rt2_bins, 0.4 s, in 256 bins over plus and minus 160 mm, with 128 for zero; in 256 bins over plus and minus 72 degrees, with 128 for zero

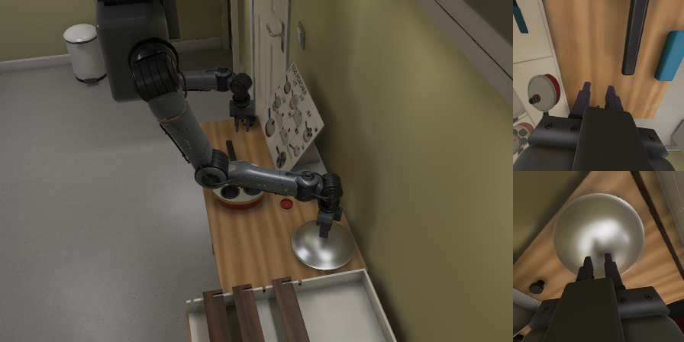R 504 -352 78, 0 1 -100, -51 -86 -1, 24. L 336 222 88, 0 0 -100, -98 20 0, 30. Base. Camera 65 -1381 1428, 14 70 -70, 98 -21 -1

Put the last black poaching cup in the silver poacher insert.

0 128 128 128 128 128 128 190 150 191 119 128 128 100 173 128 128 128
